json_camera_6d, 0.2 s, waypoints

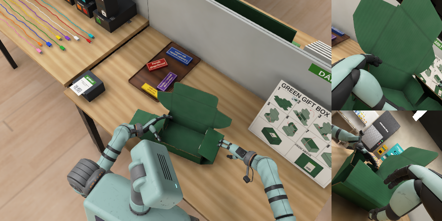R 256 176 1358, -41 10 90, -62 -76 -20, 56, tips 13 5 104, 18 74 105, 3 73 105. L 6 89 1435, 91 40 -12, -41 81 -41, 81, tips 20 25 95, 18 -103 95, 6 -106 95. Base. Camera 1356, -1 -52 -85
{"right": {"position": [0.256, 0.176, 1.358], "rotation": [-0.670, 0.639, -0.377, -0.616, -0.763, -0.197], "gripper": 0.056, "thumb": [0.013, 0.005, 0.104], "index": [0.018, 0.074, 0.105], "middle": [0.003, 0.073, 0.105]}, "left": {"position": [0.006, 0.089, 1.435], "rotation": [0.071, -0.421, -0.904, -0.414, 0.812, -0.411], "gripper": 0.081, "thumb": [0.020, 0.025, 0.095], "index": [0.018, -0.103, 0.095], "middle": [0.006, -0.106, 0.095]}, "base": [0.000, 0.000, 0.000]}

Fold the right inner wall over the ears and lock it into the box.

{"right": {"position": [0.247, 0.177, 1.370], "rotation": [-0.692, 0.619, -0.372, -0.542, -0.785, -0.298], "gripper": 0.056, "thumb": [0.013, 0.005, 0.104], "index": [0.018, 0.073, 0.105], "middle": [0.003, 0.073, 0.105]}, "left": {"position": [0.007, 0.091, 1.439], "rotation": [0.065, -0.424, -0.904, -0.414, 0.812, -0.410], "gripper": 0.081, "thumb": [0.013, 0.025, 0.095], "index": [0.018, -0.104, 0.095], "middle": [0.003, -0.105, 0.096]}, "base": [0.000, 0.000, 0.000]}
